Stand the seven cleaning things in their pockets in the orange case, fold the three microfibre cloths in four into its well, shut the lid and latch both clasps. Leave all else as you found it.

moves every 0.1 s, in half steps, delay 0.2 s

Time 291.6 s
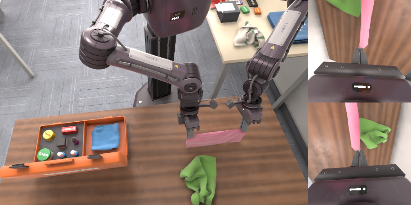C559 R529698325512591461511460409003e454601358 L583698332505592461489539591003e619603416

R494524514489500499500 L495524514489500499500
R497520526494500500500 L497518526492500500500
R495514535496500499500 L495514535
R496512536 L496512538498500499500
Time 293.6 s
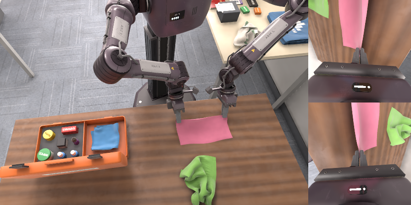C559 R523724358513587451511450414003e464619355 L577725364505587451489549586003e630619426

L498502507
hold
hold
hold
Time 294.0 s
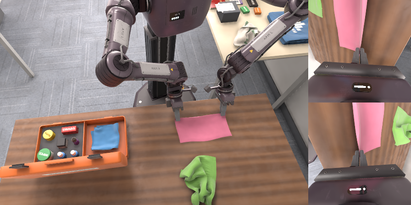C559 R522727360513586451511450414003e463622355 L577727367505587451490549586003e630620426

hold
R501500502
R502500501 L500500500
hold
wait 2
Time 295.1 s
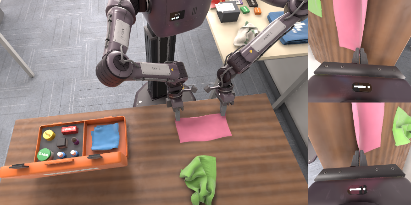C559 R522727360513586452511450414003e464622355 L577727367506587451490549586003e630620426

hold
hold
hold
R499490511 L499490511
R498482521 L498482521498500501500
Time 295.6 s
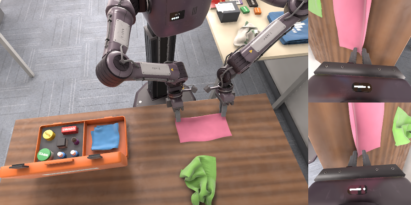C559 R522727360513586451511450414016e464622355 L577727367506587451490549586016e630620426

R499478527 L497476526499498502500
R500476523502496501507 L497474526502494506507
R506478507508488506500 L496478516505486511500
R510484491512480507513 L494482508509480516513
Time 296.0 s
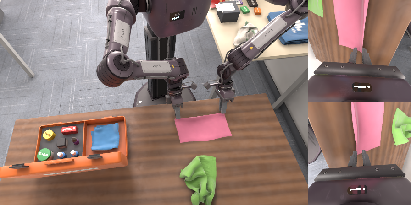C559 R522723364513587452511450414016e464622355 L577723371505587451488550586016e633618429

R514484482514478506500 L491484505509478518500
R513484480516476506519 L489484505509476518506
R514484482516476506500 L489484505510476520500
R512482484515476508505e490474501 L491484505510478520506
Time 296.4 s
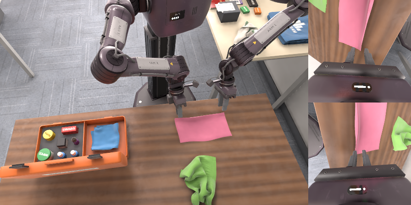C559 R525719362515592463526460412029e458615356 L575719373501590456469542585034e634618431

R512482484515476508500e496476501 L493484504509478518500
R514482482516478506506e494482502 L493484504509476518505
R512484482516478506500e501482502 L491482505510476520500
R512482482514476506504e506484500 L488482503510478520504
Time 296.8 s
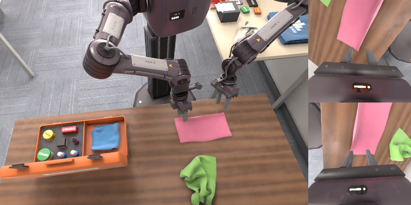C559 R528716358515596477545473415045e455610356 L574716373495593463449529581046e636617434

R511484487514480506500e510488499 L491484505509480516500
R509488489512484505500 L492486502508484512500
R503494495 L497494503504492507500
hold
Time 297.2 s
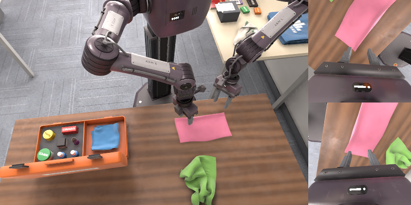C559 R531712354513599491559484421050e457607356 L572712374488594468433516572050e637617435

R498498501500500500500
L499498502500500500500
hold
hold
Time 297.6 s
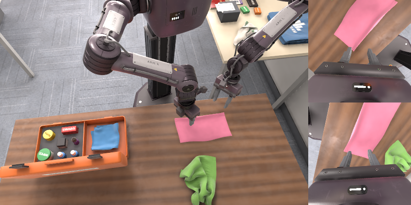C559 R531712353513599492561486422050e457607356 L571712374486594469431513571050e637617436

R503500497500494500500 L496500501499496502500
R508502492501488502500 L491502498499490504500
R514504484502480506500 L486502495497482505500
R518504476502472506500 L482502495498478507500
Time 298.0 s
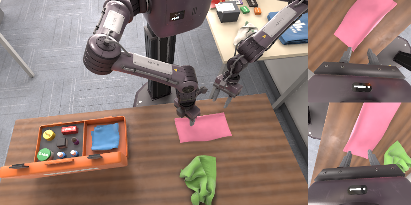C559 R532712352512599493565487425050e459607356 L571712374486594468428512568050e637618436

R520504474504470505500 L478504496498476509500
R520504474504470505500 L478504494496476509500
R522504473502470506500 L479502493496476509500
R522504475502470508500 L480502495496476509500
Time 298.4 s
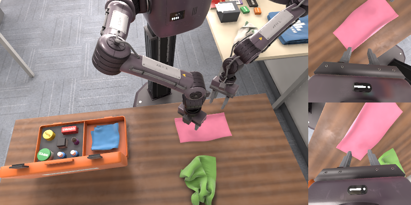C559 R536714346509600498580492441050e466606356 L566713372486592464416508554050e636621434

R522504475504470507500 L479504493496476509500
R522504473504470505500 L479504493496474509500
R520506476501470504500 L479504491496474509500e485512483
R520506482501470504500 L477506492496474507500
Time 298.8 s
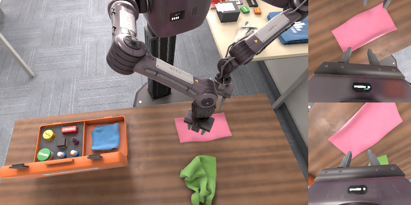C559 R542715339503600502592498462050e477607356 L562714370487590459407503536050e634625432

R521510492501470504500 L476510490493472504500
R521514502501470502500 L476514488490472503500
R521516507500470500500e531522506 L475514486490472501500
R521516507501472498500 L473514487490470501500
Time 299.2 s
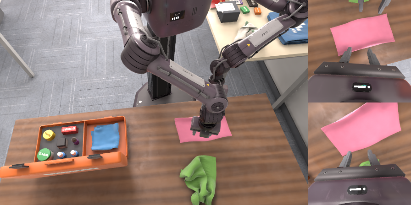C559 R547718337500600504599501484050e487608358 L557717367493587452401500516050e629629427

R521516507502472499500 L473516487490470501500
R521516507500472500500 L475516486490472501500
R517520508500476500500e525530508 L480516489492476500500
R512522507500482500500 L485520492494482500500
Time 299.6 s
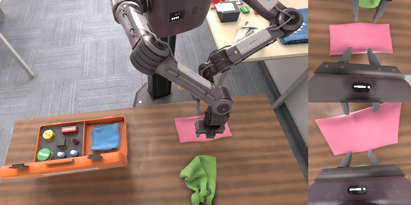C559 R552721338500600505600500507050e493611360 L552720364504584445400500493050e621637420

R505526505500490500500 L492526494
R501528504 L497528497499498498500
R497522505 L499522498
R497512503 L499514498500500500500
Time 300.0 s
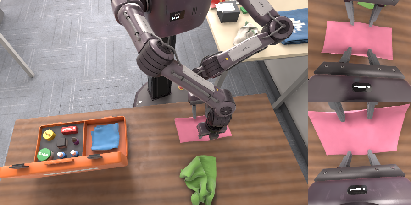C559 R554728339499600505599500516050e496617361 L550726362509582444401500484050e616642418

R499506502
hold
hold
hold
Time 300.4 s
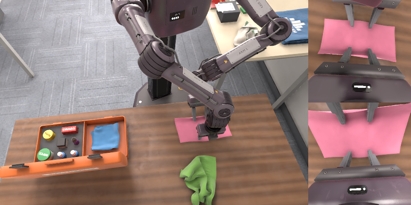C559 R554730339499600505599500516050e496618361 L550728361509582444401500484050e615642418

R499500502 L499500502
R499502502 L500502500
R499504502 L499502498
R499504502 L499502498
R497504503 L500502500
L500502500
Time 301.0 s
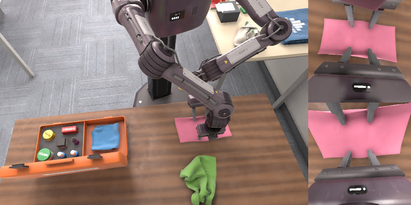C559 R554730339499600505599500516050e496619361 L550729361509582444401500484050e615642418

hold
L500502500
hold
R499506502 L500502500
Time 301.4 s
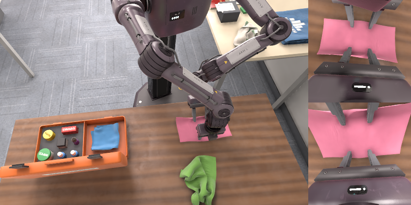C559 R554730339499600505599500516050e496619361 L550729361509582443401500484049e615642418

hold
hold
R497504503500500500490 L500502500500500500490
R497504503500500500490 L499504498500500500490
R499504502500500500490 L499504498500500500490
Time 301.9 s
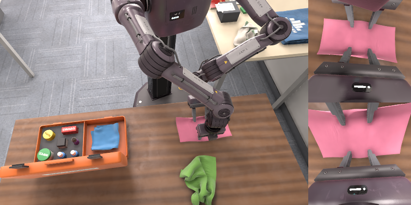C559 R554730339499600505599500516050e496619361 L550729361509582443401500484049e615642418

R499504502500500500490
hold
L501504502500500500497
hold
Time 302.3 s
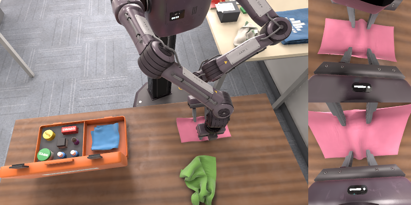C559 R554730339500600504599500516040e496619361 L550729360509582443401500484040e615642417

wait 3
L500506500
hold
L501504502
hold
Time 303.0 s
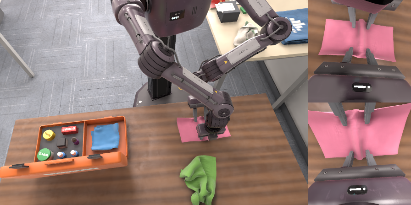C559 R554730339500600504599500516036e496619361 L550729360509582443401500485040e615642417

hold
L500506500
R497504503501500502490 L500506500502500499490
R496504501502500501490 L499504502502500499490
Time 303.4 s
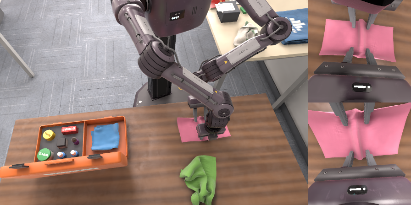C559 R554730339500600504599500516036e496619361 L550729360509582443401500485037e615642417

R496504501502500499490 L499506502502500501496
hold
L501506502500500500500
R497504503500500500493
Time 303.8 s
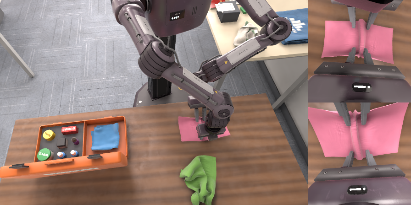C559 R554730339500600505599500516030e496619361 L550729360508582443401500484024e615642417

hold
hold
hold
hold
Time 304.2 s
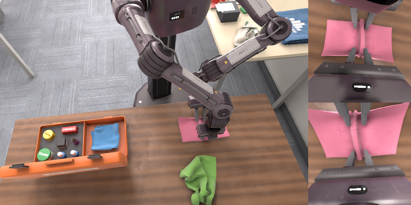C559 R554730339500600505599500516023e496619361 L550729360509582443401500485024e615642417

R497506503501500502490 L501506502502500499490
R497506503501500502490 L501506502502500499490
R496504501500500500497 L501506502500500500490
hold
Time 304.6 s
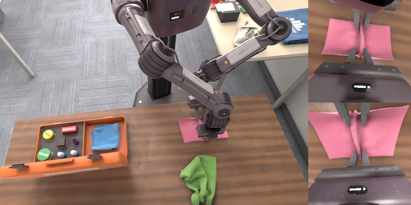C559 R554730339499600505599500516014e497619361 L550729360509582443401500485023e615642417

L501508502502500499496
hold
hold
R497506503
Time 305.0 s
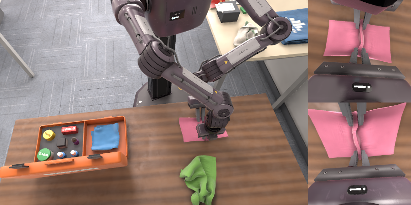C559 R554730339500600505599500516012e496619361 L550729360508582443401499485012e615642417

R497506503500500500494 L501508502502500499494
R496506501501500502494 L501506504502500499494
R496504501501500502495 L501508504
R496504501500500500495
R496506501500500500495
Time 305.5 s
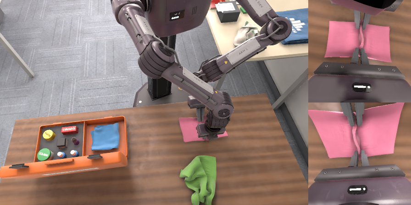C559 R554730339499600505599500516009e497619361 L550729360508582443401499484006e615642417

L501508504502500499490
hold
hold
R496504501
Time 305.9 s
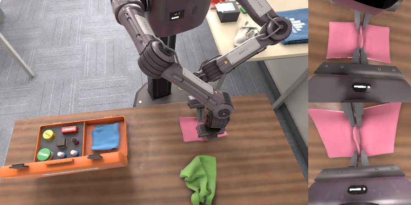C559 R554730339499600505599500516009e496619361 L550729360508582443401499485003e615642417

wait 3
R496502501
R496500501498500501517
R498498501
R498496501
R501496502
R502498501
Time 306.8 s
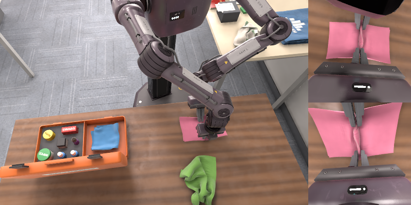C559 R553730339499600505599500516023e496619361 L550729360508582443401499485003e615642417

R505498503
R505498503
hold
hold
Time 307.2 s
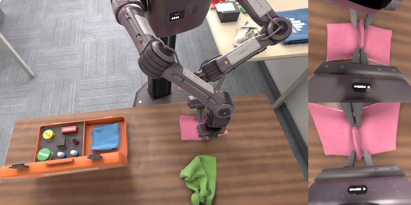C559 R554730339499600505599500516026e497619361 L550729360508582443401499485003e615642418

R498502501
hold
R499502502
hold
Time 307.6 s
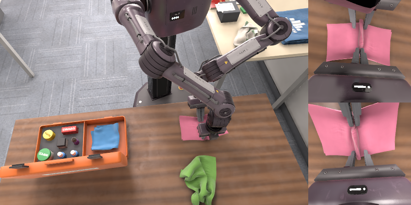C559 R554730339499600505599500516026e497619361 L550729360508582443401499484003e615642418

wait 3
R499502502
R499506502
R499508502
hold
R499506502
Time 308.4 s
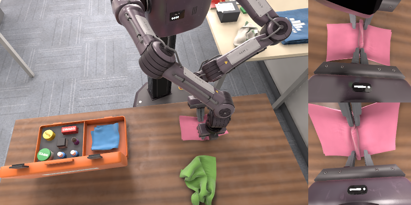C559 R555730339499600504599500516026e497619361 L550729360508582443401499484003e615642417

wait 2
R499506502500500500490
R499506502500500500490
R499504502500500500490
hold
R499506502500500500490
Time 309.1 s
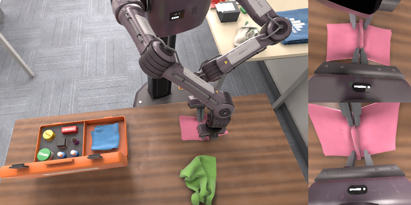C559 R555730339499600504599500516022e497619361 L550729360508582443401499484003e615642417

hold
hold
hold
R499504502
hold
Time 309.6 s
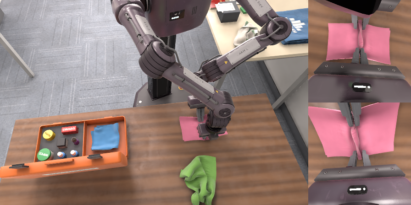C559 R555730339500600504599500516013e497619361 L550729360508582443401499484003e615642417

R497506503501500502494
R497506503501500502494
hold
hold
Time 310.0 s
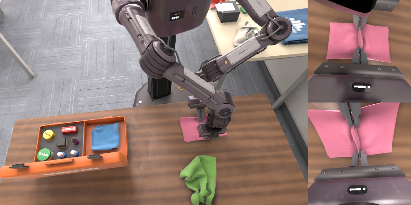C559 R555730339499600505599500516006e498619362 L550729360508582443401499484003e615642417

R496504501
hold
R496506501
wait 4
R496506501500500500500
hold
hold
R496504501
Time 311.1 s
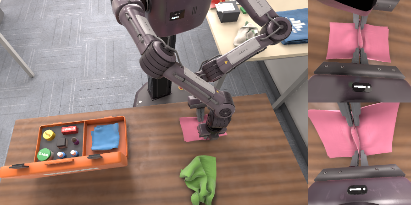C559 R555730339499600505599500516006e498620362 L550729360508582443401499484003e615642417

hold
R497506503
hold
hold
hold
hold
hold
hold
hold
R496504501
hold
R496506501
hold
hold
hold
hold
hold
hold
hold
hold
R497504503
hold
R496506501
hold
hold
hold
hold
hold
hold
hold
R496504501
hold
hold
R497506503
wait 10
R496492501 L501494504502498499500
R496478501502498499500 L501482504
R498468501502496499495 L501468502499496498500
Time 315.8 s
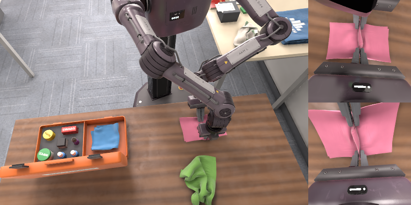C559 R555730339499600505599500516006e497619361 L550729360509582443401499484003e615642418

R496462501500496500500 L499462504499496498500
R495464504501496502500 L497466505500496500500
R496470501 L499472504500496500500
R500482500500498500500 L501484502
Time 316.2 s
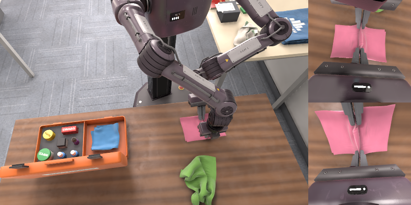C559 R554723339499600505598500518004e495614360 L550722360510582444402500482003e615642418

hold
hold
L499498502
hold
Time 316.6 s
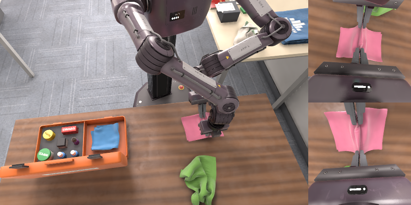C559 R554720339499600506598500520003e495613360 L551720360511582444402500481003e615642418

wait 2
R497488503500502500500 L499488502
R497474503500504500500 L499474504502502499500
R497460503498504501500 L499460504502504499500
R495450504498506501500 L499452504500506500500
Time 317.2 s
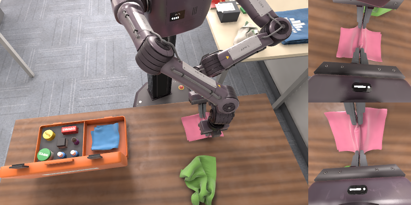C559 R554719339499600506598500518003e494611360 L551718360511582444402500481003e615642418

R494448502500506500500 L499448502500506500500
R495448504500506500500 L497446503500506500500e505464488
R489452507500510500500 L496452507500510500500e514452490
R483458515501516502500 L495458514500516500500e519460503
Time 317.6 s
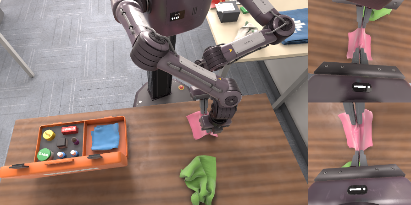C559 R554708339499600505599500514003e490605359 L551707361508582444401500485003e617636417

R475468523501524502500 L492468523501522502500e533476520
R467476532499528504500 L488476530501528504500
R463480537501532504500 L486480533501532504500
R463480537501532504500 L486480533501534504500e542502547
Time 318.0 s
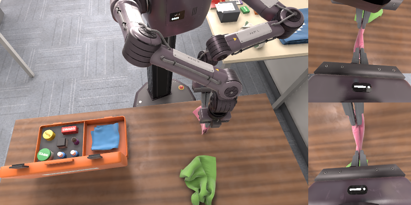C559 R549700343499600505600501499003e483601358 L549699364499582443400499500003e623630420

R463482537501532504500 L484480533502534506500
R461484540502532506500e468490498 L483482536502532506500
R459490547504532507500e476480503 L479488537502532508500
R456496552507530509500e478486502 L476496540505530509500
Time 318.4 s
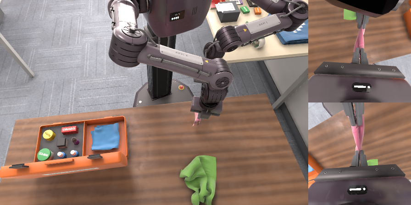C559 R541696351497600506597504475003e474599357 L546695371482583446403495525003e631629429

R455500556508530508500e475500499 L472502543507530509500
R456504560508530508500 L470504543508530508500
R456506560508530508500e475508499 L470506543508530508500
R456506558508530508500e476494503 L472506543508530508500
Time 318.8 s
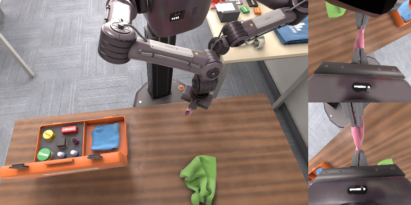C559 R532695362493599512587511453003e467598357 L541694380466583456412488547003e635630436

R456502560509530510500e473496501 L472504543509530510500
R457502562509530510500e471508500 L473502545509530510500
R458504559508530508500e469514500 L473504545508530508500
R458504559508530508500 L471504545508530508500
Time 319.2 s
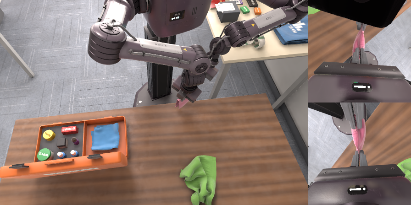C559 R522696375490598520573520435003e460598357 L535695389451582471426479564003e637631439

R456504560508528508500 L471504545508530508500
R456504560508528508500 L473504545508530508500
R458504559509530510500 L475502544509530510500
R460504557509530510500 L477502544509528510500
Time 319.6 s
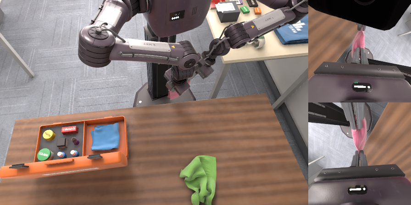C559 R512698388490595528555529422003e452602358 L529696399441580489445471578003e636632438

R467502546508524506500 L481502536506522507500
R477502535505516505500e476506504 L487502528505518505500
R487500520503508503500 L494500516
L499500504
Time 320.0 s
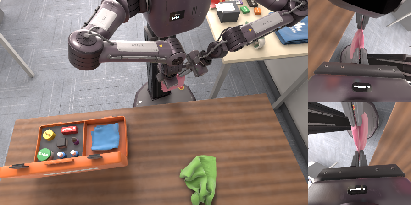C559 R504698399491593536537536414003e444605359 L524697408436577505463463585003e634634436

hold
hold
hold
hold
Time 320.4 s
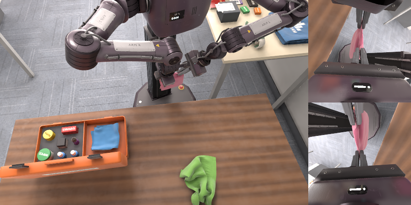C559 R504699401491593537535538414003e444605359 L523697408435576507465462585003e634634436

B500499500
B501494497
B503484491
B505473486
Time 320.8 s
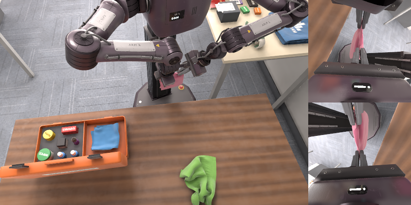C559 R503699401491593537535538414003e443605359 L523697408435576507465462586003e633634435

B506463481
L489500499499502498500 B507455477
B508448473
B508444471
